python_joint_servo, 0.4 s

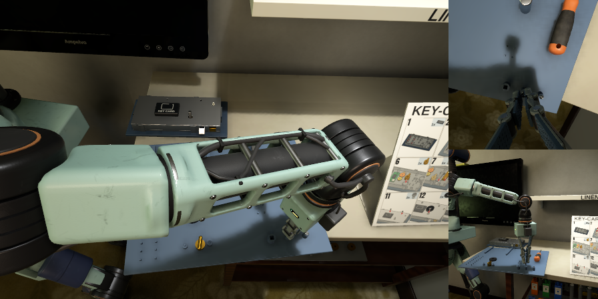R joints 34 68 66 75 -62 74 -104, 635 -11 64, 0 0 -100, 69 72 0, 7. Torso joints 309. Base. Camera 506 -229 613, -7 59 -81, 99 17 3
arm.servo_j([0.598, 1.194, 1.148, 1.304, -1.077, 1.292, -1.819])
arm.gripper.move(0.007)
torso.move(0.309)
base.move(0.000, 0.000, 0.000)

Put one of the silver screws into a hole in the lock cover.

arm.servo_j([0.636, 1.116, 1.202, 1.546, -1.081, 1.246, -1.763])
arm.gripper.move(0.000)
torso.move(0.308)
